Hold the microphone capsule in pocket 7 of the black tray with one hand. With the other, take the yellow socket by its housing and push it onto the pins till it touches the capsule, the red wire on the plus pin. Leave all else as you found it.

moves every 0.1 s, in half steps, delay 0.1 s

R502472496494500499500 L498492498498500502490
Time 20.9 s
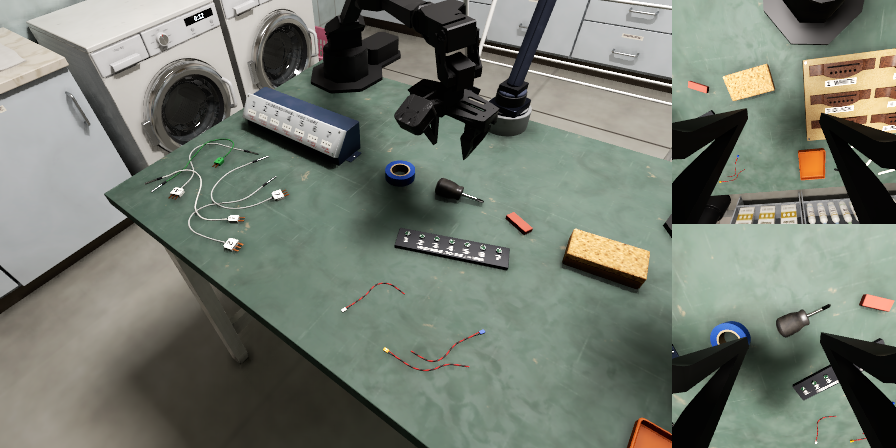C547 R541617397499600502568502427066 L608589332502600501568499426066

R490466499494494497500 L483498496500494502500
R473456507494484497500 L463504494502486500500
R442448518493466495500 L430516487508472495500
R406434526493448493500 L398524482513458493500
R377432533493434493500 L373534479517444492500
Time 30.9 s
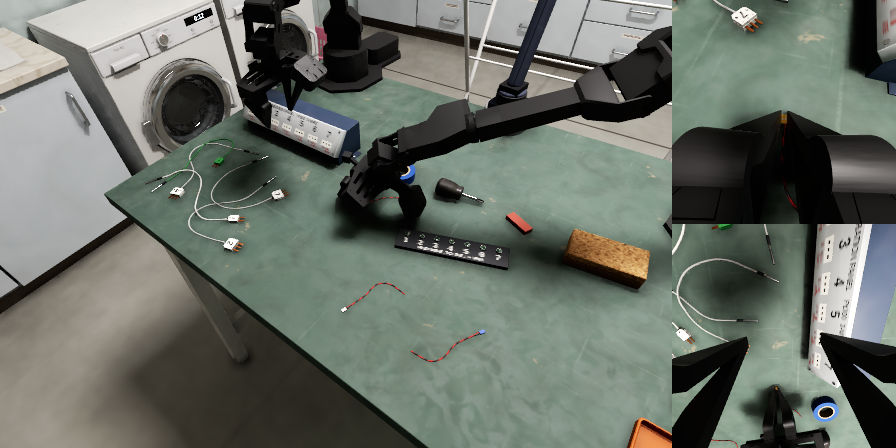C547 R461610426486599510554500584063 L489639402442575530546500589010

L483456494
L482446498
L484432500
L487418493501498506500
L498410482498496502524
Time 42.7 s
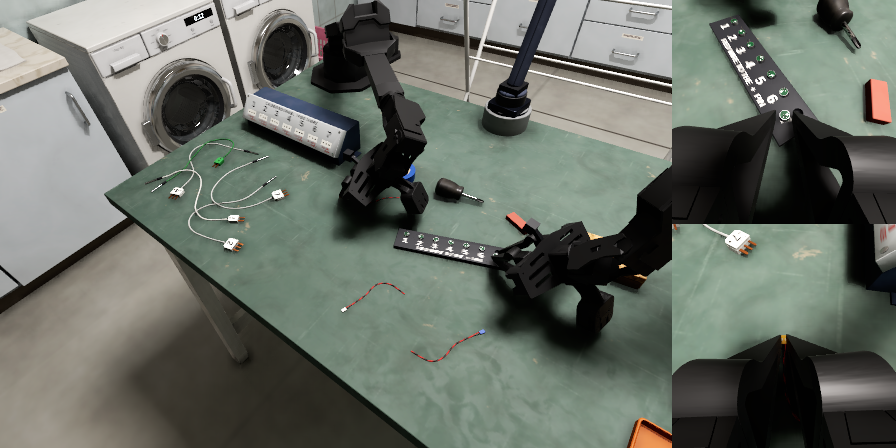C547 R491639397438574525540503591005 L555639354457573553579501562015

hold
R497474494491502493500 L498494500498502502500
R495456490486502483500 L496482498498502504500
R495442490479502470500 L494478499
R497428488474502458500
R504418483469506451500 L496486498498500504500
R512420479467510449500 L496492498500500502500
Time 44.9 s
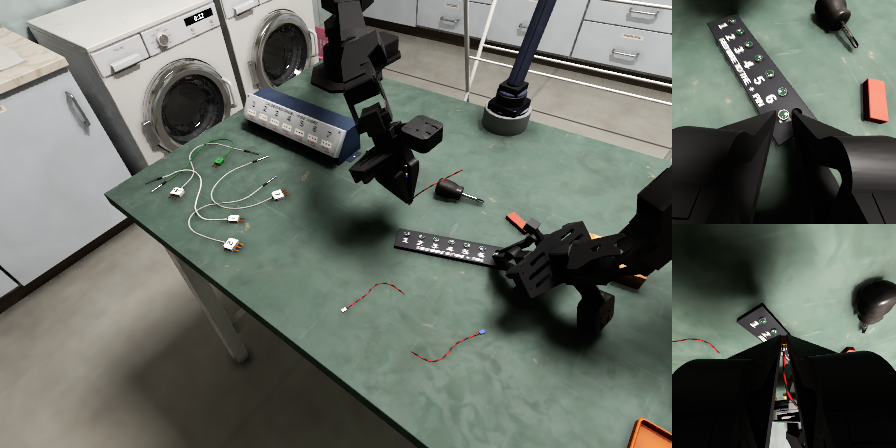C547 R524627375530590469570501572005 L556639354458573554579500561015

R613476422463514468500
R613476422461514468500
R611474427463514470500
R596472436467512473500
R577468450474510479500
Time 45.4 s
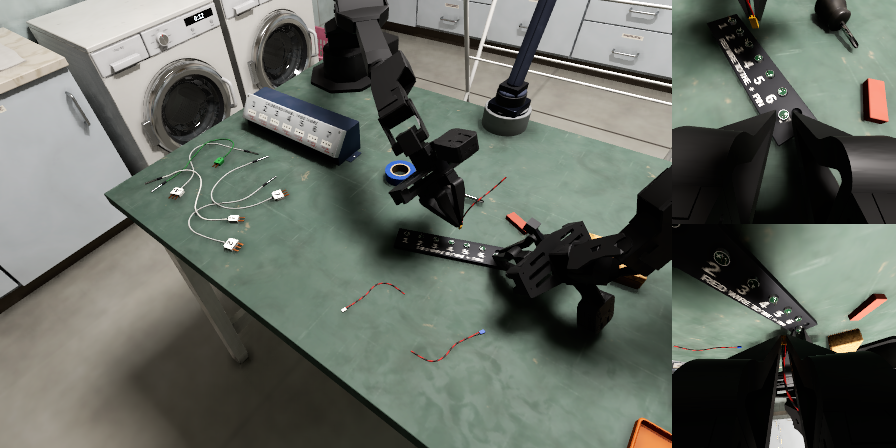C547 R544629361542574448577501564005 L556639354458573554579500561015

R549466467480506486500
R526464477
hold
hold
hold
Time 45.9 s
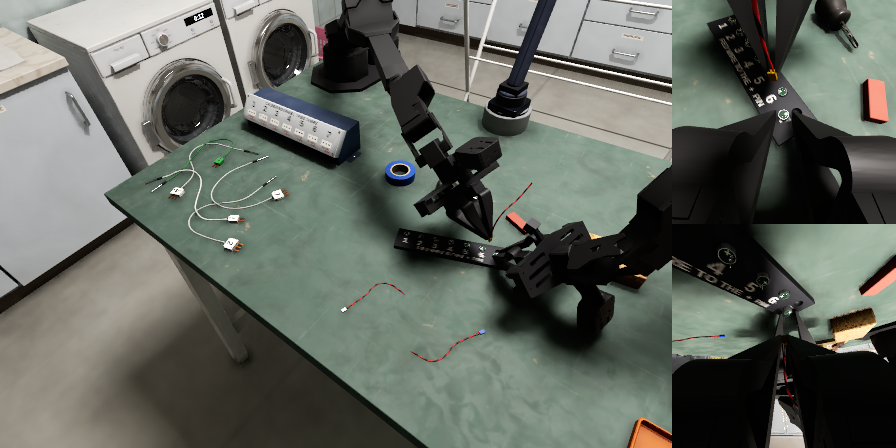C547 R554630356546566440579501561005 L556639354458573554579500561015

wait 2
L494488499498500504500
L494478497499500506500
L492476497497500506500
L493478495
L494484497498500504500
L496494496500500502500
L498496496500500500500
L498500496
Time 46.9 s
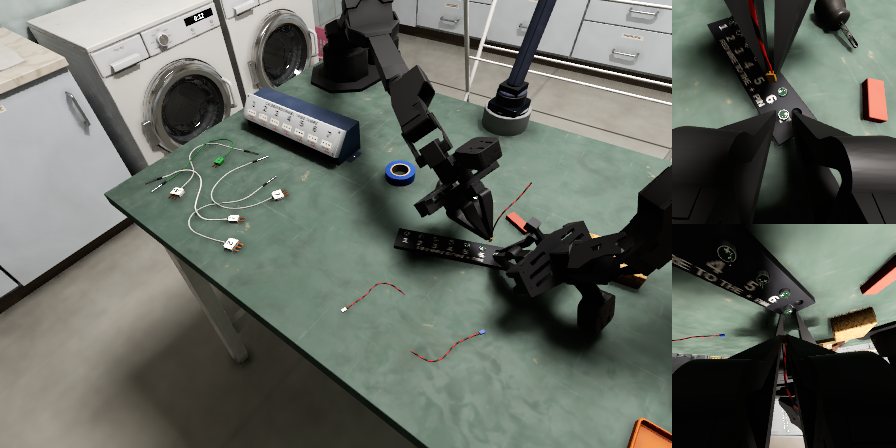C547 R554630356546566440579501561005 L556639354458574553579501561015

hold
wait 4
L494492497500500502494
L494486497500500504500
hold
L491486495498500504500
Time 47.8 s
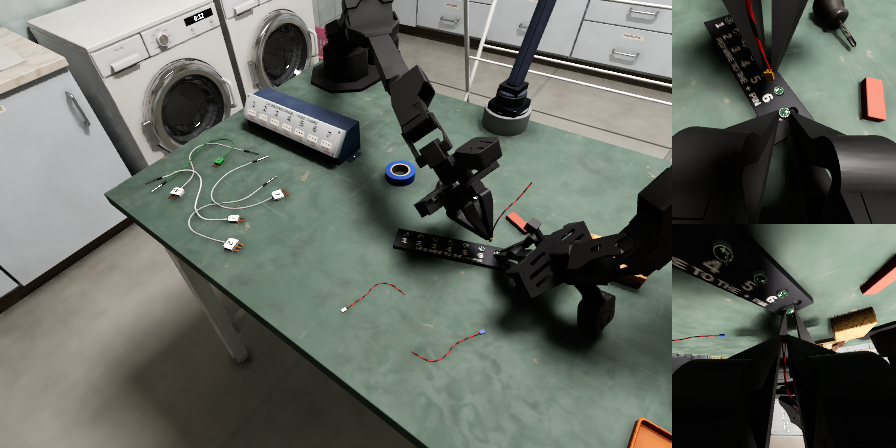C547 R554630356546566440579501561005 L556639354459573554580500560009

L491486495
hold
L491488495
L491492495
L491492495500500504500
hold
hold
L492488499
L492488497498500504500
hold
hold
L492488497498500504504
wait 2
L490482497499500506500
L487474495499500508500
L485472495
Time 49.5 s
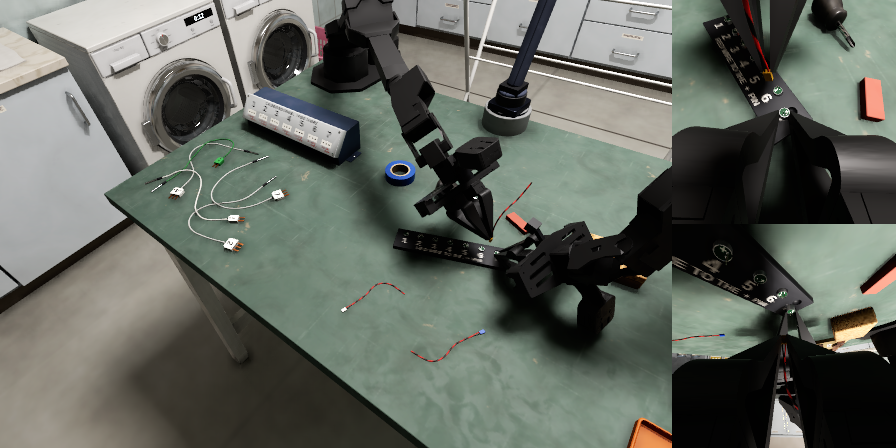C547 R554630356546566440579501561005 L556639354459573554580500560009

L485472495499500510500
L485480495499500508500
L487488495499500506500
L492494497500500504500
L492498497500500502500
hold
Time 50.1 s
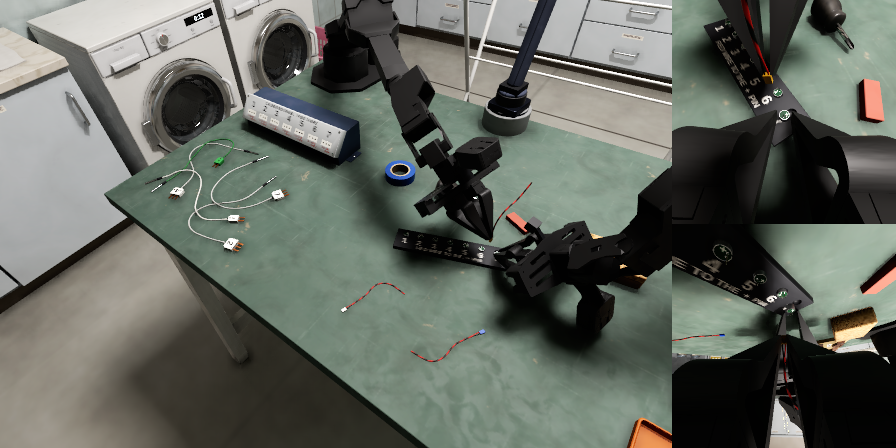C547 R554630356546566440579501561005 L556639355459573555580500560013

L492496497
hold
hold
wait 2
L492490497498500504495
L492486497
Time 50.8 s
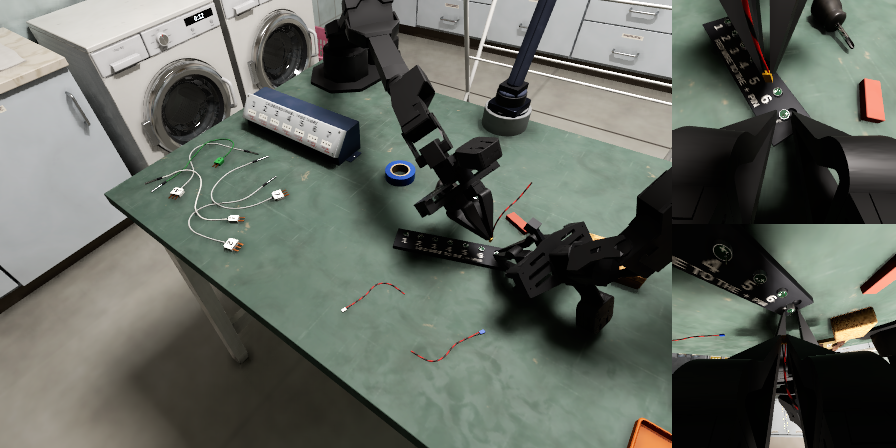C547 R554630356546566440579501561005 L556639355459573555580500560010

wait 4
L494488499
L494492499500500504500
hold
hold
L496492498500500502500
hold
hold
R513470491490494497500
R521478488484488500500
R523486486482482500500 L496492498500500502500
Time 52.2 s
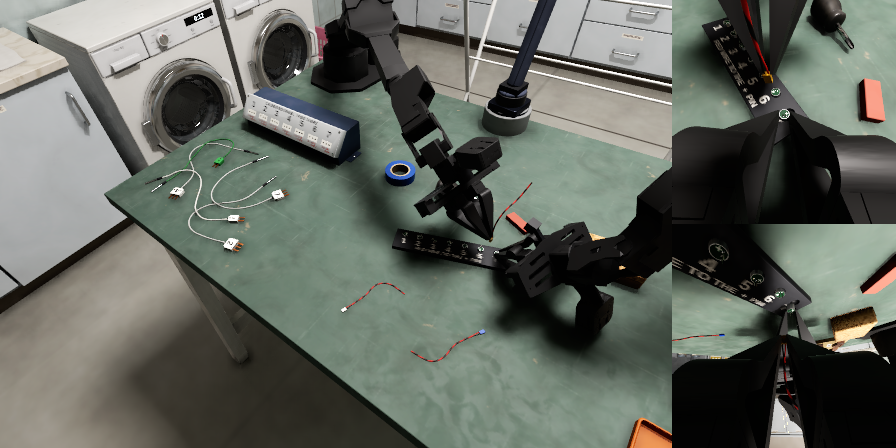C547 R554630356546565440579501561005 L556639355459572555580500560009

R523486486480480500500
R521472490482484498500
R519456492482490500500
R513450493484496502500
R511454493484498504500
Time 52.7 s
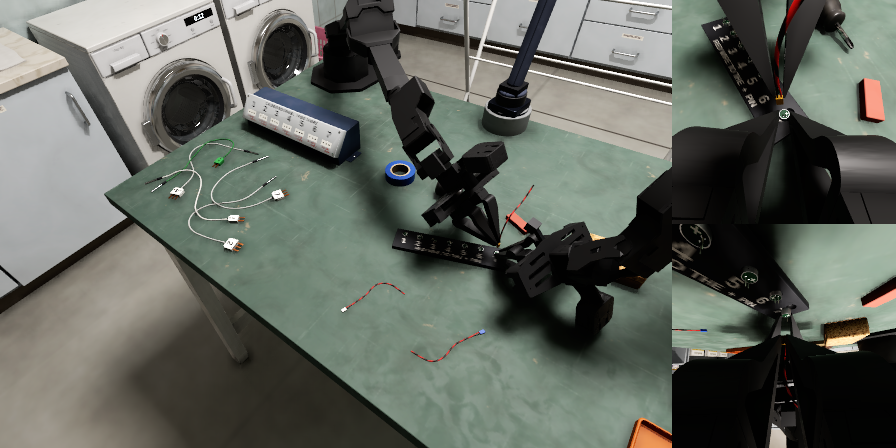C547 R557632355552561440571508570005 L556639355459572555580500560009

hold
hold
hold
hold
hold
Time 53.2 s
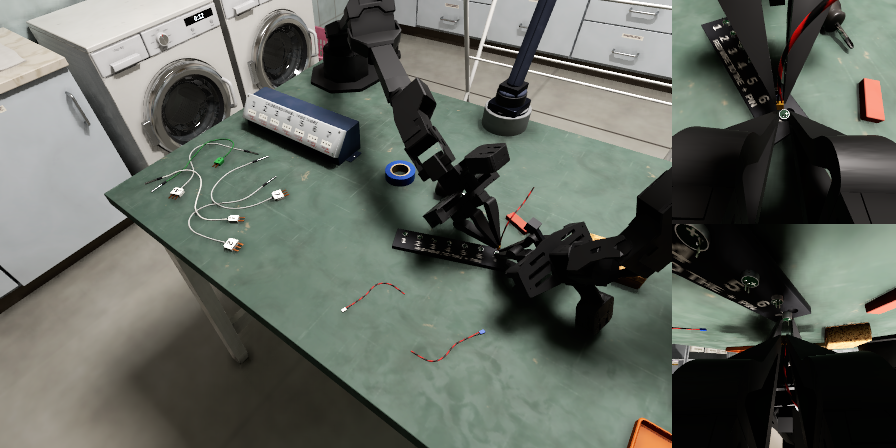C547 R558634355551561439570511570005 L556639355459572555580500560009

hold
hold
R510466497494500499500
R512486499496500498500
R512494501
R514496501
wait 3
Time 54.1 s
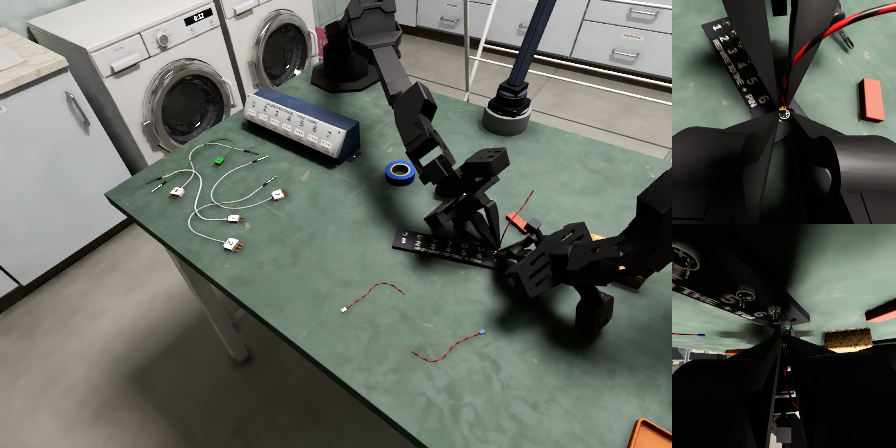C547 R558636355550561439571511570005 L556639355459572555580500560009

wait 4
R508474497
R508468495
R505462493494500497500
R505456493
hold
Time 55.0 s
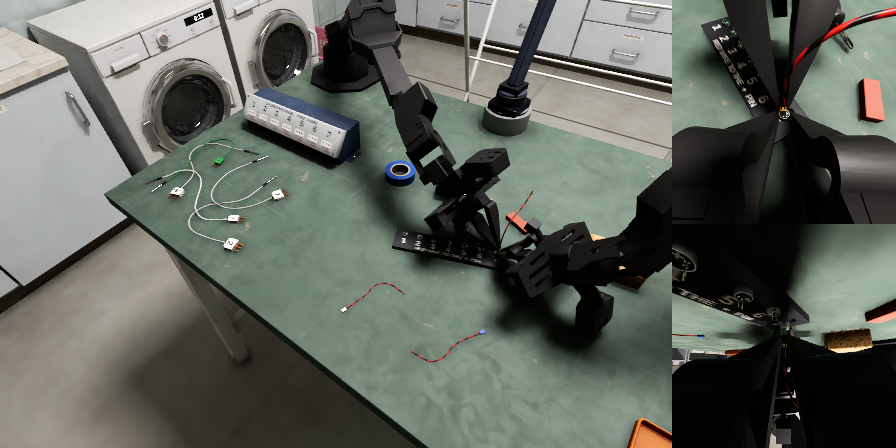C547 R558636355550561439571511570005 L556639355459572555580500559009

R505456491
hold
hold
hold
L494492497
hold
R505456491
R507456491
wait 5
R507454491491500495500
